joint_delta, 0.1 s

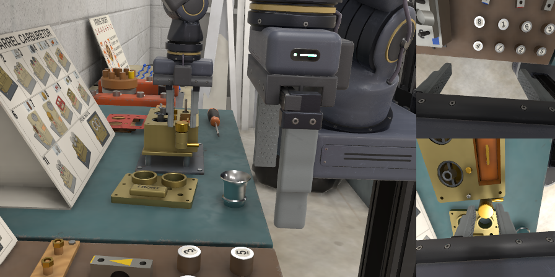R joints -68 57 -35 107 23 39 114, 349 59 891, 0 0 -100, -100 1 0, 33. L joints 39 14 -23 93 -5 57 -59, 260 587 989, 0 0 -100, 0 -100 0, 110. Torso joints 542. Base. Camera 331 936 1128, -4 -95 -30, -100 3 5

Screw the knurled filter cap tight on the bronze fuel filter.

R541478558501417484316500 B500500500
